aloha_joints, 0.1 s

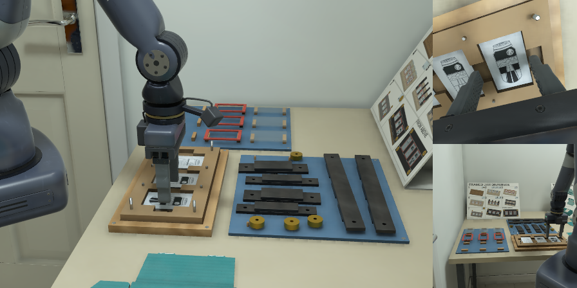R joints 38 31 117 0 32 -2, 306 -195 42, 0 1 -100, -59 -81 0, 64. Torso joints 492. Base. Camera -37 -962 480, 46 80 -40, 86 -50 -2
[0.671, 0.550, 2.040, 0.002, 0.559, -0.038, 0.59, 0.492, 0.000, 0.000, 0.000]

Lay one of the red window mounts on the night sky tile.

[0.585, 0.498, 2.012, 0.003, 0.638, 0.048, 0.59, 0.492, 0.000, 0.000, 0.000]
